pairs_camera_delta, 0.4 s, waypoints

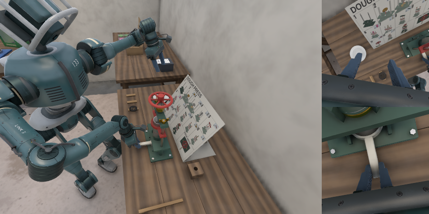R -122 202 842, 30 65 70, 24 66 -71, 17. L -3 -224 851, 28 72 64, -42 69 -59, 60. Base. Camera 749, 5 -74 -67

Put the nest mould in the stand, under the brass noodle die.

R: position x=+0 y=+0 z=+0 rotation rx=+0.0 ry=+0.0 rz=-0.1 grip=+14 | L: position x=+0 y=+0 z=+0
